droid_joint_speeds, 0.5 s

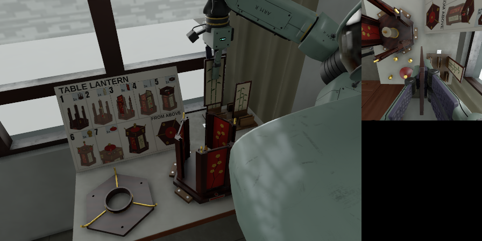R joints 53 118 -67 88 -61 111 -45, 693 -13 299, 1 0 -100, 100 2 1, 4. Torso joints 603. Base. Camera 62 263 653, 76 -19 -62, -28 -96 -4

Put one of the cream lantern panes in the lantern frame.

[-0.07, 0.16, 0.16, 0.21, 0.26, -0.03, 0.41, 1.00, 0.000, 0.000, 0.000, 0.000]
